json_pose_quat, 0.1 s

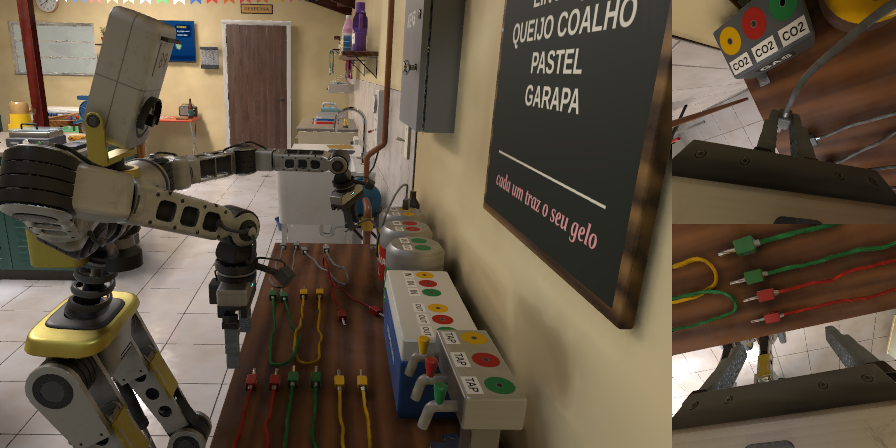R 344 -291 102, 0 0 -100, 0 -100 0, 110. L 574 462 96, 23 17 -96, -58 -76 -28, 17. Base. Camera 489 -1087 553, 2 96 -28, 100 -1 2
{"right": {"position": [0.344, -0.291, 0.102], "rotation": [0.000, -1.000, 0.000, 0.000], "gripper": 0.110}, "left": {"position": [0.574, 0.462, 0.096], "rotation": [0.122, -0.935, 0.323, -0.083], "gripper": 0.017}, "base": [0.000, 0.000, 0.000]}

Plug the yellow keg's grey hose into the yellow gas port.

{"left": {"position": [0.589, 0.473, 0.108], "rotation": [0.107, -0.943, 0.279, -0.145], "gripper": 0.000}}
